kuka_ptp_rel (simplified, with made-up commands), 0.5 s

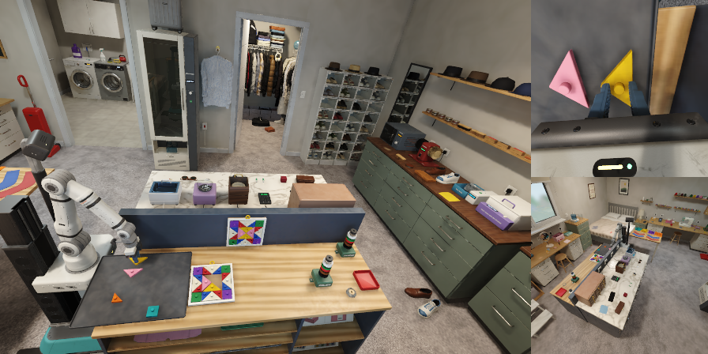R joints 9 0 143 2 32 -12, 369 -46 33, 9 0 -100, -1 100 0, 26. Torso joints 359. Base. Camera 801 -1061 1255, 20 83 -53, 98 -16 13

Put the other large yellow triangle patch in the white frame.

PTP_REL {A1 0.08, A2 -0.31, A3 -0.12, A4 -0.03, A5 0.43, A6 -0.05}
GRIP(0.2)
